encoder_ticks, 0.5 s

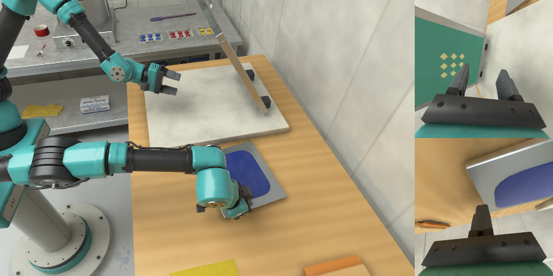R joints 2 70 31 -5 48 -17, 941 -307 55, 52 20 -83, -23 97 10, 0. L joints -12 37 109 12 -38 68, 745 152 168, 95 -18 -27, -28 -5 -96, 55. Camera 798 -706 784, 5 68 -73, 100 -8 0
2076,2841,2396,1988,2593,1851,0,1910,2469,3285,2181,1616,2821,55

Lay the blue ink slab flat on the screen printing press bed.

2099,2874,2368,1994,2542,1803,0,1911,2469,3285,2181,1616,2821,55
